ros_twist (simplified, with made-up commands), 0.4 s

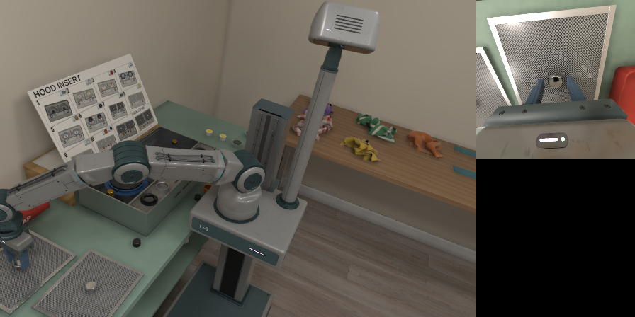R 540 -495 877, 0 0 -100, 0 -100 0, 46. Base. Camera 989 264 1834, -79 -25 -56, -40 90 16

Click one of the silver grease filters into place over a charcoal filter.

twist: {linear: {x: -0.001, y: -0.001, z: -0.033}, angular: {x: 0.00, y: 0.00, z: 0.00}}
gripper: {position: 0.046}
cmd_vel: {linear: {x: 0.000, y: 0.000}, angular: {z: 0.000}}
